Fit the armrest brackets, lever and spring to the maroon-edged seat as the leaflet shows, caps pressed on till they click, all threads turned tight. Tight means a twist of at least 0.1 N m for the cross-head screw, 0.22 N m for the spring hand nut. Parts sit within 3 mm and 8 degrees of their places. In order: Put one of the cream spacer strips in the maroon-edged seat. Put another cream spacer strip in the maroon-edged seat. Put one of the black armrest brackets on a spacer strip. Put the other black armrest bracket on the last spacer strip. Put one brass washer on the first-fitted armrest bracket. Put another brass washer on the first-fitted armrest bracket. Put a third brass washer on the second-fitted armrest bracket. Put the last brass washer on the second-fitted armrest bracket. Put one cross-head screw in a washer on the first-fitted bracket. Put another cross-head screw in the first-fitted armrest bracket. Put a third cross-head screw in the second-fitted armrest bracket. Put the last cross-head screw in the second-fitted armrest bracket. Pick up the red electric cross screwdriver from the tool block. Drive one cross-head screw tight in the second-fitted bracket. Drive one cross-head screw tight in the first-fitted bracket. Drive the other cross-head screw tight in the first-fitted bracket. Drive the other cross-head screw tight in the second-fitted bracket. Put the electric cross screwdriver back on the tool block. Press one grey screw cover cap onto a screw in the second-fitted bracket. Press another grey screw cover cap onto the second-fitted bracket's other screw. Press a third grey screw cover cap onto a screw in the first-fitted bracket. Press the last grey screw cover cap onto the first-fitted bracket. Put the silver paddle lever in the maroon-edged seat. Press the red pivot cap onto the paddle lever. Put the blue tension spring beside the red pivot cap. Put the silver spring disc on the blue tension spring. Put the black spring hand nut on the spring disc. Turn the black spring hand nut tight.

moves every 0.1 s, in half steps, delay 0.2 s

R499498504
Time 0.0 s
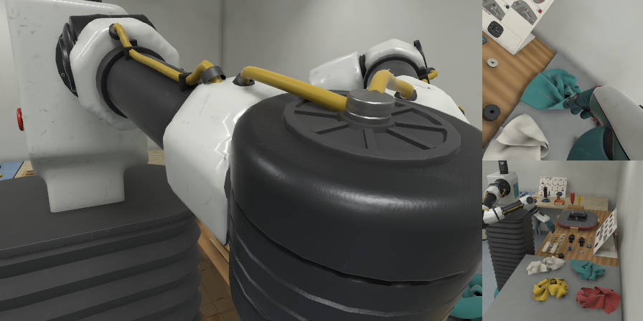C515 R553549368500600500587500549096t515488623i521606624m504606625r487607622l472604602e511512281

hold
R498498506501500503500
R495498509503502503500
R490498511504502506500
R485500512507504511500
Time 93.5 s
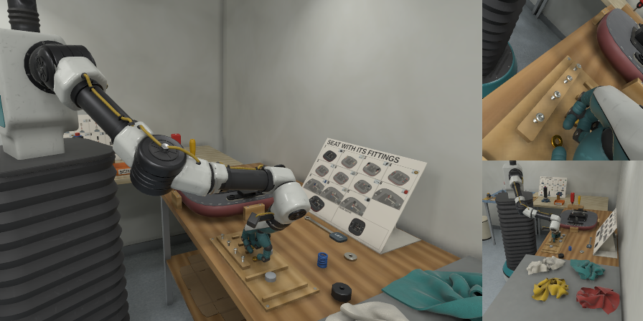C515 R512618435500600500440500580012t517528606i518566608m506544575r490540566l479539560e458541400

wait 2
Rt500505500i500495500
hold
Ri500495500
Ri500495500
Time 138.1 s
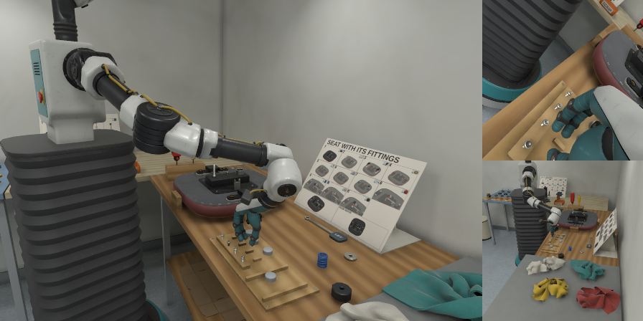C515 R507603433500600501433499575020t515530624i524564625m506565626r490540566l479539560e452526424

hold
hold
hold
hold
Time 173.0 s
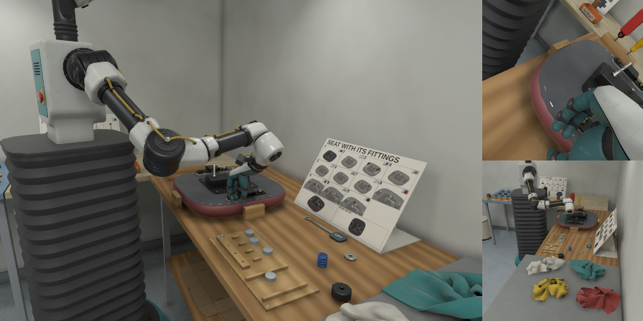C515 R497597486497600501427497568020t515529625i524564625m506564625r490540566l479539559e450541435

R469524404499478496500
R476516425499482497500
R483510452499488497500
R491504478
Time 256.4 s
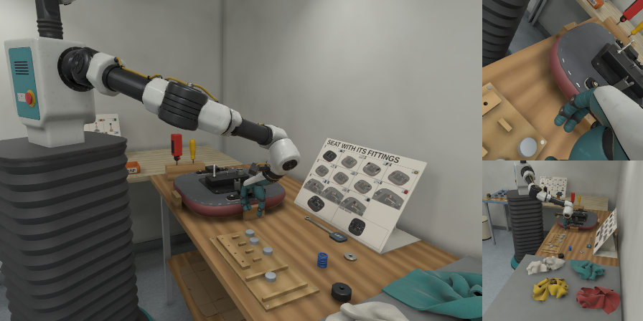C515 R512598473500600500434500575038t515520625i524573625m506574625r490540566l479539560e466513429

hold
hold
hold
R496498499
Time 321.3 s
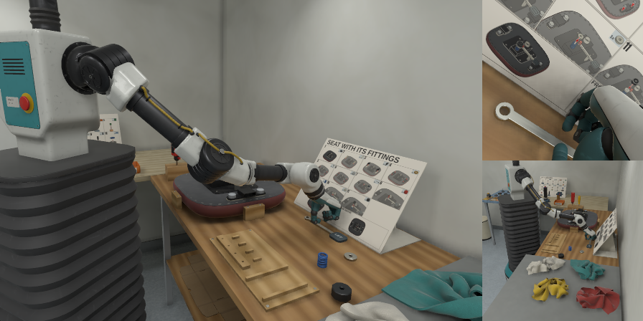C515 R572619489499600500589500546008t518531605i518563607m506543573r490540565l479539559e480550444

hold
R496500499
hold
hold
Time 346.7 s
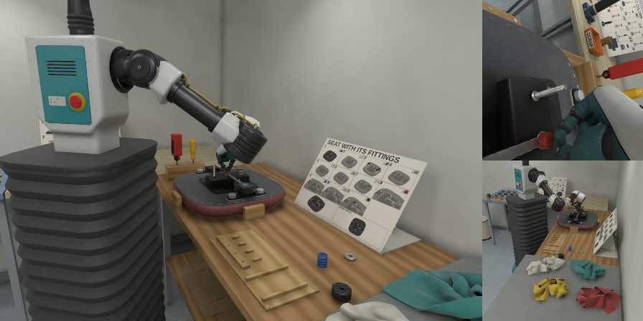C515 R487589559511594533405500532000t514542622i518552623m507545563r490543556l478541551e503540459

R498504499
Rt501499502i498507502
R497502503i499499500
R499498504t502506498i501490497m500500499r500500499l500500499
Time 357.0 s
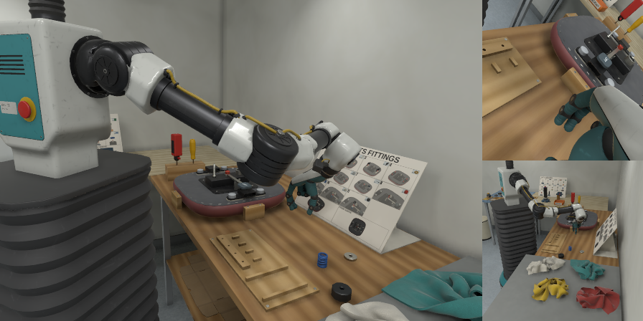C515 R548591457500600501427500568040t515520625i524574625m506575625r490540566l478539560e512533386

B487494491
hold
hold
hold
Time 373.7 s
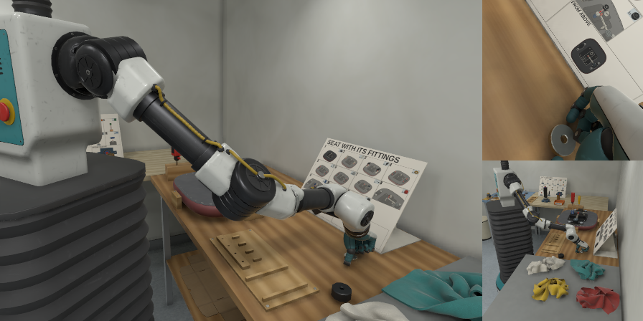C515 R582622444500600500555500583028t516517606i516577607m506544574r490540566l479539560e501549388

Rt501507500i501495500
Rt500498499i500501499m500500499r500500499l500500499
Rt500500498i500498498m500500497r500500497l500500497
Rt500502498i500496498
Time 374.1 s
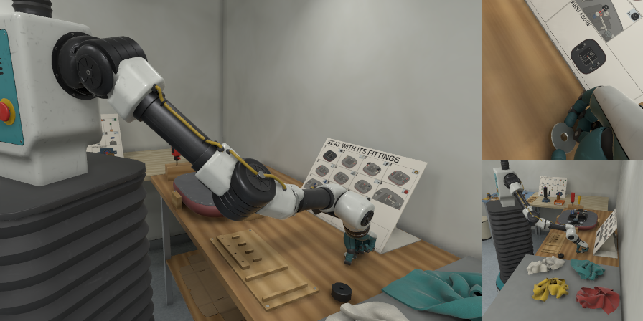C515 R582622444500600500555500583017t517525607i517571607m506544574r490540566l479539559e501549388

R496490499m500500497r500500497l501501497
R496476499t501505500i501495500m500500497r500500497
R487460512500496500500m500500497l501501498
R468452531500490500500t501506499i501495499m500500497r500500497l500500498
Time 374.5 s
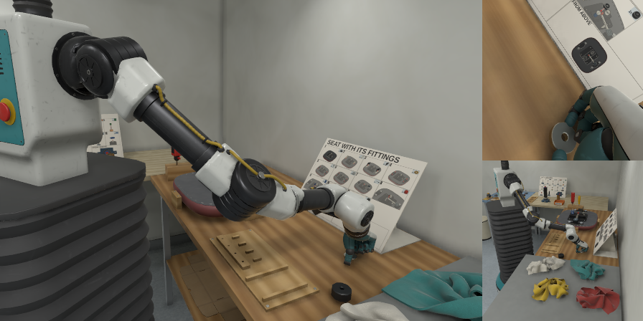C515 R581621443500600500555500583017t517524606i517569606m506544570r490540562l479540556e502549386

R444454554500486500500i501494498m500500497l500500498
R431460569500482500500t500507498m500500497r500501497l500500498
R423466578500478500500m500500497l500501498
R420468582500476500500
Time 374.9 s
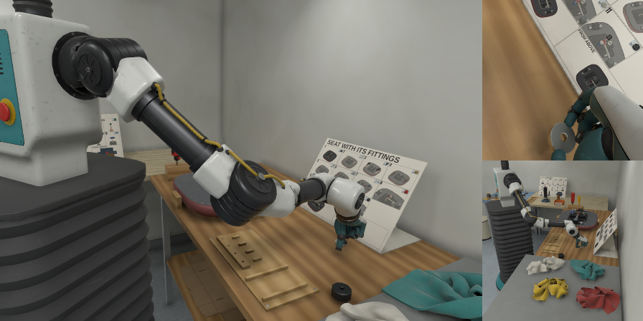C515 R572613453500600500547500588017t517525607i518569607m506544566r490540559l479541553e500549382

R420468582500476500500m500501498r499501498l500501498
R420468580500478500500
R420468582502478501500
R422468580502478501500
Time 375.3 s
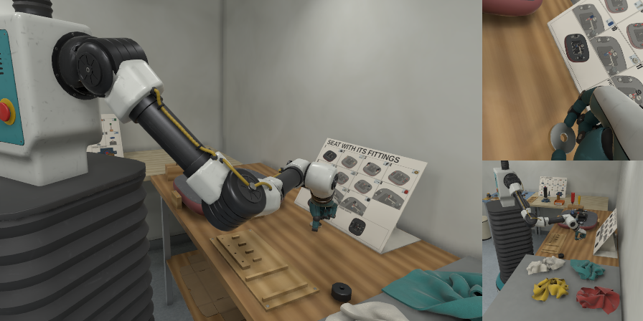C515 R556607470501600500532500595017t517525607i518569607m506545563r490542556l478542551e495555388

R421468582499476502500
R423468578500476500500
R420466580500476500500
R420466580500478500500
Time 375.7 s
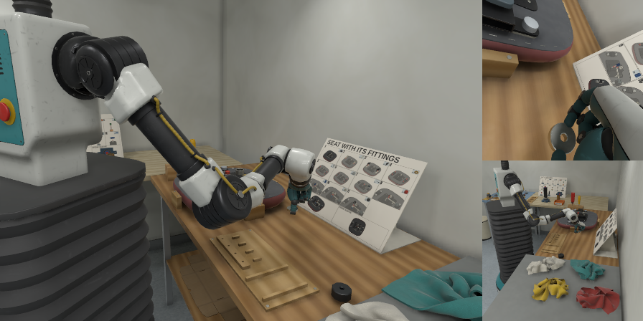C515 R541601486500600500517500599017t517525607i518569607m506545563r490542556l478542551e489561400

R420466582500478500500
R420468582500478500500
R420468580499476502500
R421468578499476502500
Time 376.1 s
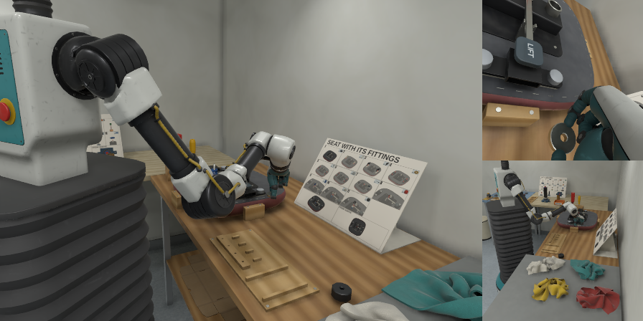C515 R525595503501600500501500600017t517525607i518569607m506545563r490542556l478542551e479564417

R420468580500478500500
R420468580500478500500
R420468582500478500500
R420468580500478500500
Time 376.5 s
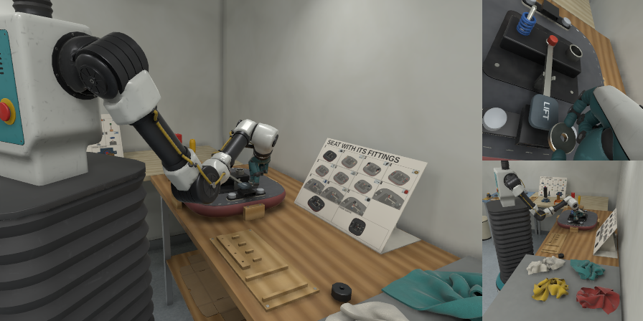C515 R510590519500600500485500599017t517525607i518569607m506545563r490542556l478542551e470561435

R421468578503478499500
R420468580502476501500
R421470578500478500500
R424468577500478500500
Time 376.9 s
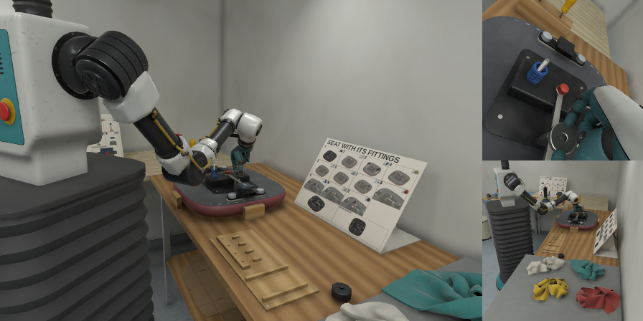C515 R494584536500600500469500595017t517525607i518569607m506545563r490542556l478542551e461553450

R434472565501482498500
R451478546503486499500
R470488523
R488492509500498500500t502507497i500494499r500502500
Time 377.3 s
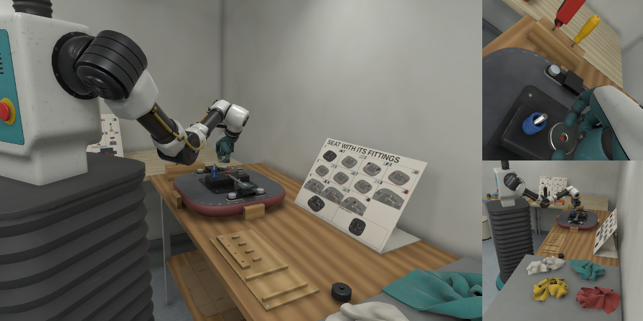C515 R481579550500600500456500590017t517525607i518569607m506545563r490542556l478542551e456543461

R497496501500500500500
R498496499
hold
R494496498
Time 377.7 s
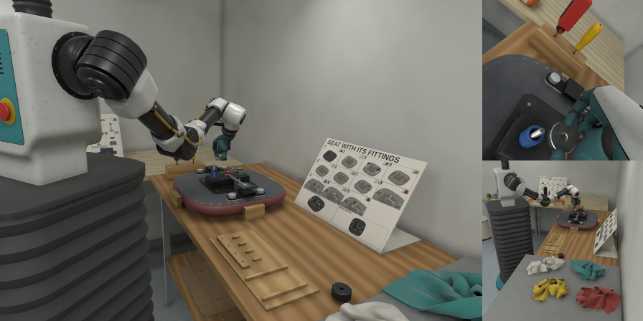C515 R480579551500600500455500589017t518525607i517569608m506545563r490543556l478542551e455542462

R485502495
R476508491
R471514492
R477516494
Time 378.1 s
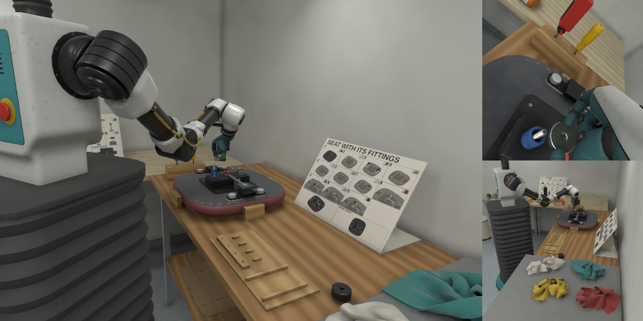C515 R478580550500600500455500590017t518525607i517569608m506545563r490543556l478542551e453543461

R486514497
R493506502
R497502503
R499504502
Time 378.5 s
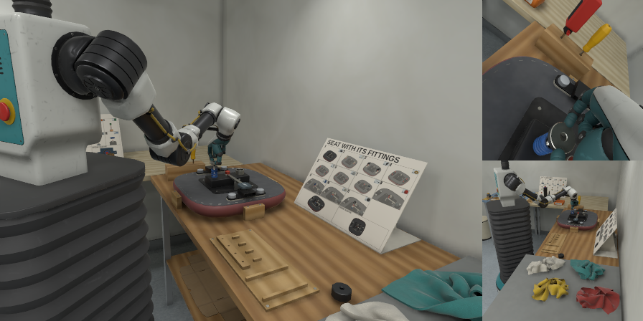C515 R475583550500600500456500590017t518525607i517569608m506545563r490543556l478542551e451545460

R500510500
R498516499t499506498i501494498
R496520499
R497520497
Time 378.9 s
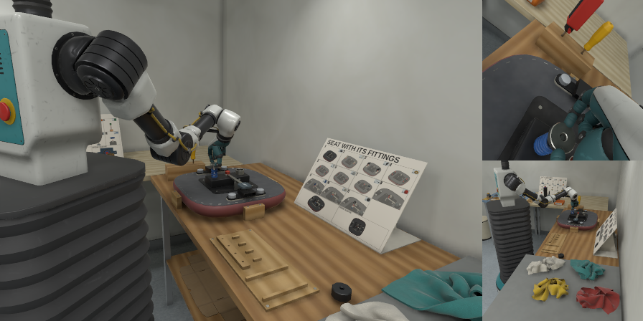C515 R475586550500600500455500590017t518525607i517569608m506545563r490543556l478542551e452545460

R499512497
hold
hold
R496498499
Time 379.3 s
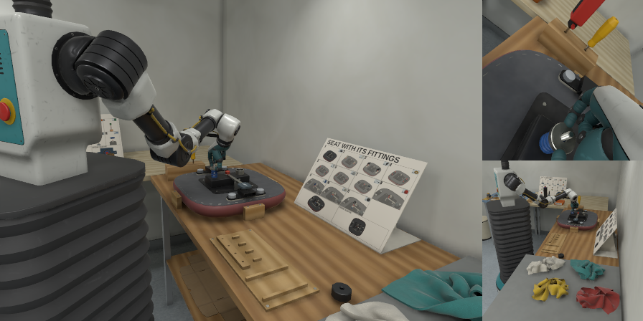C515 R475589550500600500455500590017t517525607i517569608m506545563r490543556l478542551e452546460

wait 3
R496498499
hold
hold
Rt501503499i501497499
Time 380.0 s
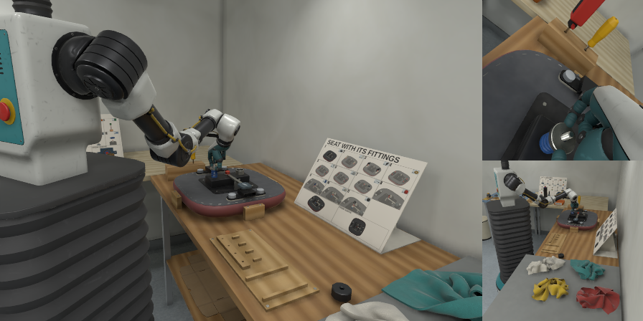C515 R475589550500600500456500590017t516525606i517569608m506545563r490543556l478542551e452546460

Rt501500500i500499500
Rt500498500i500502500
Rt499495501i499504500
Rt498493501i499507500m500499503r500499502l500499501
Rt499494500m500500506r500498506l501498505
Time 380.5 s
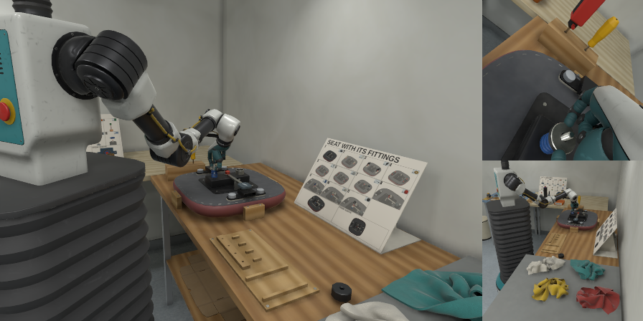C515 R475589550500600500455500590019t517523606i517571608m506545563r490543556l478542551e451546460

Rt500497499m500500506r500499504l500499504
Rm500500506r500497504l501498504
R499494497m500499505r500499504l500499504
R499486497m500499504r500499505l501499504
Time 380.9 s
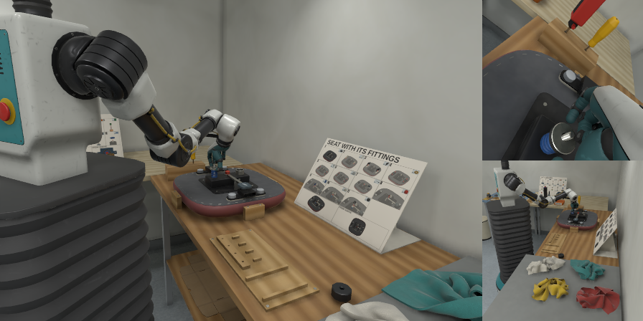C515 R475589550500600500455500590029t516517607i516577608m506544569r490542561l478540555e451546460

R498474499r500500502
R496458499r500500502
R496456499r500500501
R496464499
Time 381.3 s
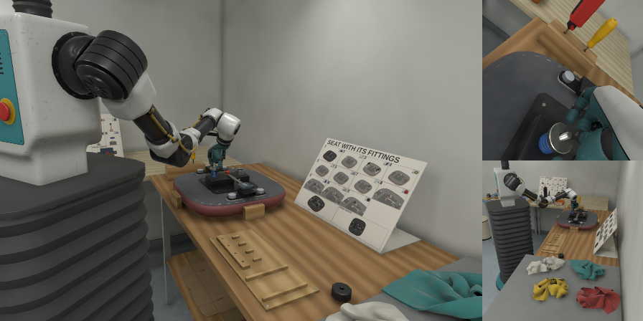C515 R475586550500600500456500590028t516517606i516577608m506543574r490540565l479539559e451545460

R497478501
R497488501
hold
hold
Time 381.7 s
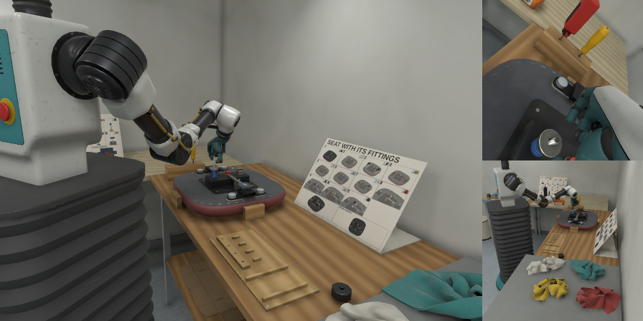C515 R475580550500600500456500590028t516517606i516577608m506543574r490540566l479539559e451544461

Rt501500501i500501502m500500501
Rt502496508i500507510m500501512
Rt503487515i502517516m499510532
Rt499477515i505523513m499539546
Rt498477508i507518505m501559536
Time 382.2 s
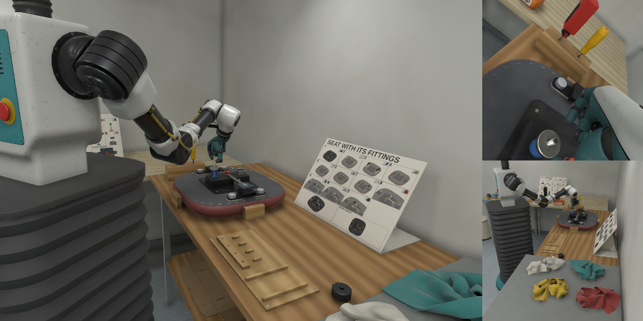C515 R475580550500600500455500590033t517514612i516583616m506543582r490540566l479539559e451544461

Ri506508500m501543516
Rt499494499i503503499m501525501
Rt499498499m500510499
hold
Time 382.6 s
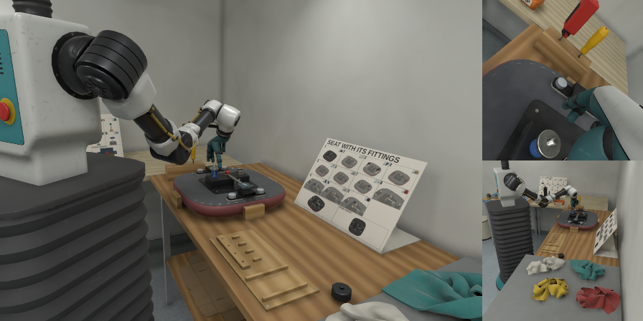C515 R475580550500600500455500590096t516490624i523605625m506598626r490540566l479539559e451544461

hold
Rt500499500
R499494497t500510501i500495500m500493500
R504484489t500517501i500489500m500487500
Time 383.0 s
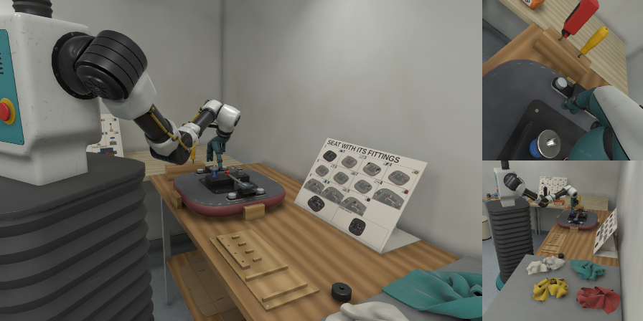C515 R475580550500600500455500590096t515488623i523603625m506606625r490540566l479539559e451544461

R511474474500498500500t500515501m500487501
R527470448500494500500t500512500i501495498m500488500
R542476424500492500500i501492499m500489500
R555492407500490500500i500495500m500495500
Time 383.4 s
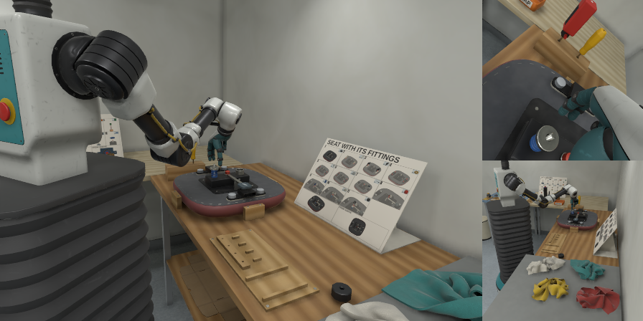C515 R477577545500600500454500589071t515506624i523591625m506591626r490540566l479539559e453547459

R557506401498490499500t500502500i500494500m500497500
R558516398498490499500t500504500i500499500
R557518400497490501500t500508500i500497500m500496499r500500498l500501498
R557518400499488502500t500499500i500499500m500499500r501500500l500500501
